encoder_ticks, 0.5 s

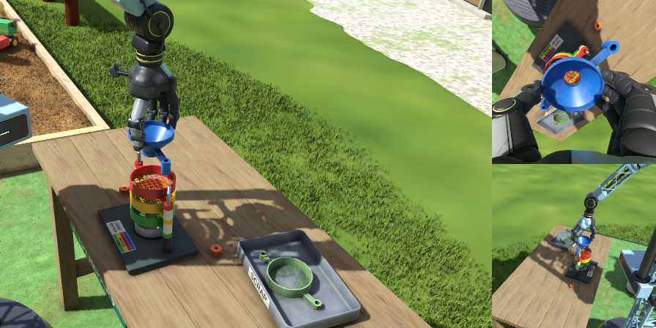R joints -22 23 38 124 -22 37 -31, 365 430 1060, 1 4 -100, -27 96 4, 104, tips 0 -66 175, 30 53 178, 0 61 178, -30 54 178. Torso joints 584. Base. Camera 1096 -392 1652, -41 75 -52, 83 54 12
1799,2314,2476,3460,1796,2465,1698,104,0,-66,175,30,53,178,0,61,178,-30,54,178,584,0,0,2048

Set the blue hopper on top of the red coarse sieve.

1831,2318,2477,3458,1794,2471,1654,89,0,-44,176,30,41,177,0,48,178,-30,43,177,584,0,0,2048
